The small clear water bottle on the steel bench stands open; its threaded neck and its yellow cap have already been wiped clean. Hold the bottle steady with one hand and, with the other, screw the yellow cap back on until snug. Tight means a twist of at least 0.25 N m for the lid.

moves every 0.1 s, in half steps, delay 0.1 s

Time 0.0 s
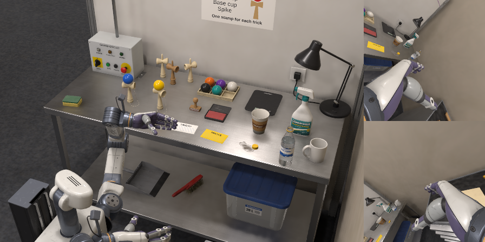C536 R474777493546530583588495453096t515488623i521606624m504606625r487607622l472604602e421838427 L480781623575510434436487425096t515512623i521394624m504394625r487393622l472396602e421844678

hold
R500496500 L500496500
R500488500e500488500 L500488500e500488500
R500478500e500476500 L500478500e501478501
R500466500e500466500 L500466500e503466500
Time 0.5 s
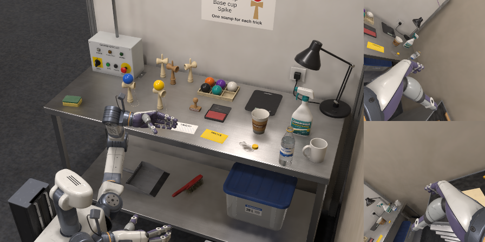C536 R474775493546530583588495453096t515488623i521606624m504606625r487607622l472604602e421837427 L480780623575510434436487425096t515512623i521394624m504394625r487393622l472396602e421843678

R500458500e501458501 L500456500e497458500
R500448500e500450503 L500448500e493448499
R500448500e500450503 L500450500e496450499
R499454501e499454501 L500456500e499456499
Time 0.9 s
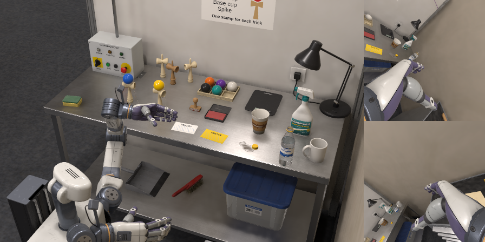C536 R474765493546530583588495453096t515488623i521606624m504606625r487607622l472604602e421828427 L480770623575510434436487425096t515512623i521394624m504394625r487393622l472396602e420834678

R500458500e500458500 L500458500e499458499
R500458500e500458500 L500458500e500458500
R500460500e501460499 L500460500e501460501
R500456500e500456500 L500456500e500456500
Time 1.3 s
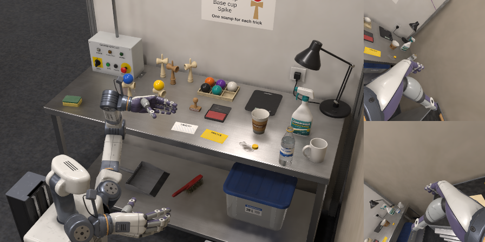C536 R474755493546530583588495453096t515488623i521606624m504606625r487607622l472604602e421818428 L480760623575510434436487425096t515512623i521394624m504394625r487393622l472396602e420824678

R500458500e500458500 L500458500e503458500
R500458500e500458500 L500458500e500458500
R500460500e500460500 L500460500e500460500
R500458500e500460500 L500458500e500458500
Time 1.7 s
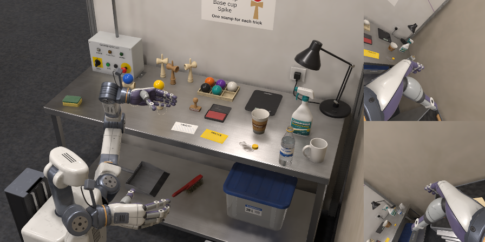C536 R474746493546530583588495453096t515488623i521606624m504606625r487607622l472604602e421809427 L480751623575510434436487425096t515512623i521394624m504394625r487393622l472396602e420815678

R500460500e500460500 L500460500e501460501
R500460500e499460499 L500460500e501460501
R500458500e499458499 L500458500e500458500
R500458500e500458500 L500458500e500458500
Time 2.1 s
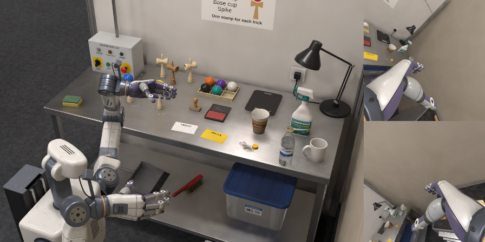C536 R474738493546530583588495453096t515488623i521606624m504606625r487607622l472604602e421800427 L480743623575510434436487425096t515512623i521394624m504394625r487393622l472396602e420806678

R500460500e500460500 L500460500e501460501
R500466500e500464497 L500466500e507466501
R500478500e500474494 L500478500e509476503
R500490500 L500490500e507488501
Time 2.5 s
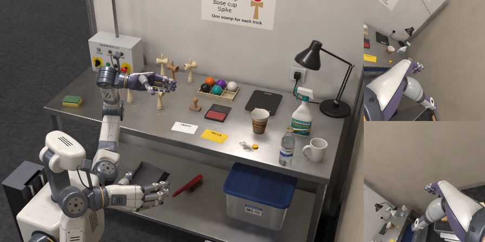C536 R474730493546530583588495453096t515488623i521606624m504606625r487607622l472604602e421792427 L480735623575510434436487425096t515512623i521394624m504394625r487393622l472396602e421798678

Le500498500
R501498499
hold
hold
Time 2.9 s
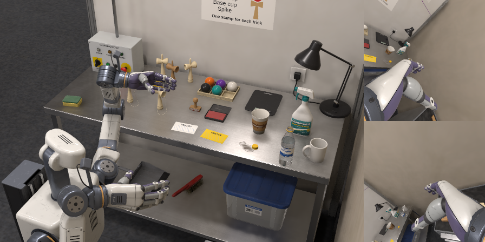C536 R474729493546530583588495453096t515488623i521606624m504606625r487607622l472604602e421790427 L480734623575510434436487425096t515512623i521394624m504394625r487393622l472396602e421797678

hold
B500503505
B500511515
B500520528
B500529540
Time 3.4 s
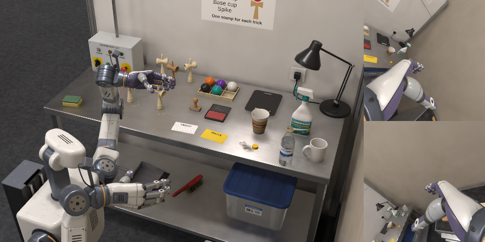C536 R475729495545530584589495455096t515488623i521606624m504606625r487607622l472604602e424790429 L479734625576510436437487423096t515512623i521394624m504394625r487393622l472396602e419797681

B502536550
B504542558
B505547566
B507549571
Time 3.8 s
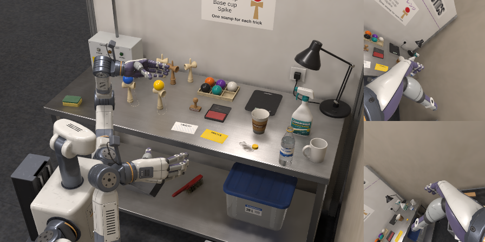C536 R489729524532530590595495468096t515488623i521606624m504606625r487607622l472604602e448790451 L474734654585510448449487415096t515512623i521394624m504394625r487393622l472396602e406797699

B511550576
B514549577
B516546575
B518543572
